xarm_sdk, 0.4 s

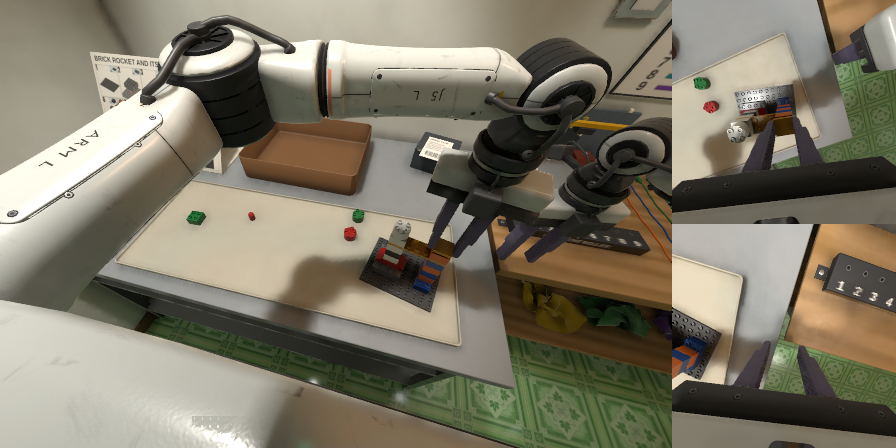R 493 -289 67, 0 0 -100, 15 -99 0, 48. L 415 -111 150, 0 0 -100, -22 -98 0, 31. Base. Head 14 52. Camera 143 19 500, 60 15 -78, 25 -97 0
right.set_servo_cartesian([492.5, -288.7, 67.0, -179.8, 0.0, 8.7])
right.set_gripper_position(320)
left.set_servo_cartesian([415.2, -111.3, 150.4, 179.9, -0.1, -12.6])
left.set_gripper_position(205)
base.move(0.0, 0.0, 0.0)
head.move(14.3, 51.6)

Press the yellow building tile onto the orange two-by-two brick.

right.set_servo_cartesian([492.6, -288.7, 66.9, -179.8, 0.0, 8.7])
left.set_servo_cartesian([415.7, -111.5, 144.0, 180.0, -0.1, -12.6])
left.set_gripper_position(0)
